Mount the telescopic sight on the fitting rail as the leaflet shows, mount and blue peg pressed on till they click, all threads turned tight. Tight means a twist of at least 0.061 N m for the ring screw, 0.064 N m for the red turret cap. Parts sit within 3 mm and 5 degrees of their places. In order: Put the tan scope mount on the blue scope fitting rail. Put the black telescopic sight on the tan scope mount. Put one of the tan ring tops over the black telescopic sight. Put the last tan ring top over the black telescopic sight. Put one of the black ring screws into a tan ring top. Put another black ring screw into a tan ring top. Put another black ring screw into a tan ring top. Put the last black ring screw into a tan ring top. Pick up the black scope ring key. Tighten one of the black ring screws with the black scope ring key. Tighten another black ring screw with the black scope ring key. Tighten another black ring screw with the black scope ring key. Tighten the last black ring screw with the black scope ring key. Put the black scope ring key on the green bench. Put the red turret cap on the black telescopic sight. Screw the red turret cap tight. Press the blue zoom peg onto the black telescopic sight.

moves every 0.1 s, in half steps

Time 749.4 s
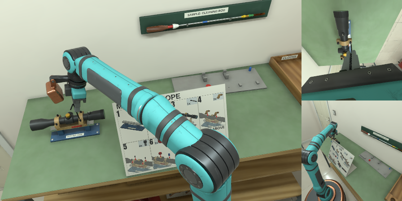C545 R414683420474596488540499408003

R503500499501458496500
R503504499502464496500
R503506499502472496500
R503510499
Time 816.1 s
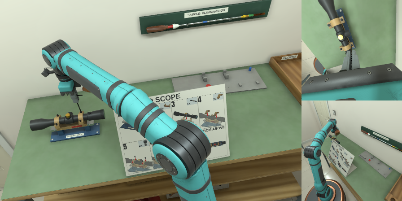C545 R411682432500600500489500599003

R502496498500376500500
R500498498500360500500
R503496499500354500500
R501496498502352501500
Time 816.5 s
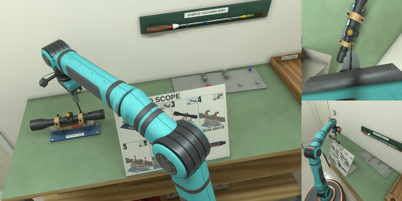C545 R411682432501600500424501565003

R503496497501352501500
R502496496501352502500
R503496497500350500500
R504498497500350500500
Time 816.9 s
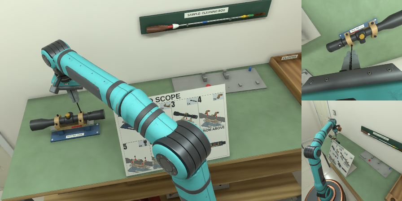C545 R411681432500600500401500490003

R504498498500350500500
R504498499500350502500
R503496499499350502500
R503496500500350500500
